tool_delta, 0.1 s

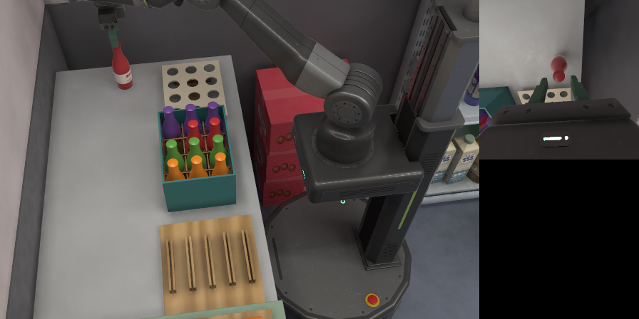R -370 1051 1254, 0 100 0, -14 0 99, 46. Base. Camera 1238, 0 79 61, 100 0 0

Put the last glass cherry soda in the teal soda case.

R501500519499500501500 B500500500
